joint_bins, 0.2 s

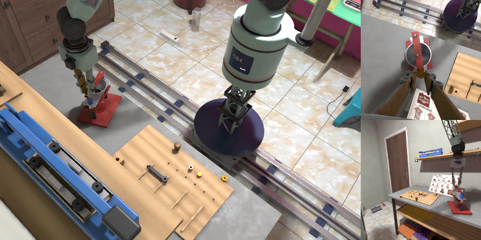R joints 25 50 93 0 37 146, 801 -354 221, 1 0 -100, -17 99 0, 27. Torso joints 273. Camera 1284 482 1262, -49 -34 -80, -65 76 7

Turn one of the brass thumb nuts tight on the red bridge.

128 128 127 129 129 181 55 128
